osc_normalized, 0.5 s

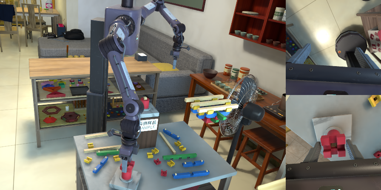R 237 -689 100, 1 0 -100, 12 99 0, 62. L 398 329 290, 0 0 -100, 0 -100 0, 110. Base. Camera 357 -1579 854, -9 91 -41, 99 14 10

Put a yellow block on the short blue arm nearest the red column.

[-0.004, 0.007, 0.010, 0.000, 0.000, 0.000, -0.13, -0.002, 0.009, -0.002, 0.000, 0.000, 0.000, -1.00, 0.000, 0.000, 0.000]
